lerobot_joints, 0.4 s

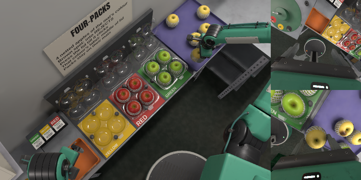R joints 23 120 -62 112 104 -45 -26, 306 -668 112, 7 -6 -100, 38 -92 8, 73. L joints 113 25 -87 88 -69 103 -113, 575 73 406, 0 0 -100, 0 -100 0, 110. Torso joints 676. Base. Camera 380 -12 1193, 13 -29 -95, -92 -40 0
{"right_j1.pos": 23.5, "right_j2.pos": 120.3, "right_j3.pos": -61.6, "right_j4.pos": 112.4, "right_j5.pos": 103.9, "right_j6.pos": -45.1, "right_j7.pos": -25.9, "right_grip.pos": 66, "left_j1.pos": 112.9, "left_j2.pos": 24.6, "left_j3.pos": -86.9, "left_j4.pos": 88.3, "left_j5.pos": -69.1, "left_j6.pos": 102.8, "left_j7.pos": -113.3, "left_grip.pos": 100, "t1.pos": 676.1, "forward.pos": 0.0, "left.pos": 0.0, "turn_left.pos": 0.0}

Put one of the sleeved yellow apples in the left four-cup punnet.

{"right_j1.pos": 18.2, "right_j2.pos": 117.9, "right_j3.pos": -46.0, "right_j4.pos": 118.6, "right_j5.pos": 100.1, "right_j6.pos": -52.4, "right_j7.pos": -11.1, "right_grip.pos": 63, "left_j1.pos": 112.9, "left_j2.pos": 24.4, "left_j3.pos": -87.0, "left_j4.pos": 88.2, "left_j5.pos": -69.2, "left_j6.pos": 102.8, "left_j7.pos": -113.3, "left_grip.pos": 100, "t1.pos": 676.3, "forward.pos": 0.0, "left.pos": 0.0, "turn_left.pos": 0.0}
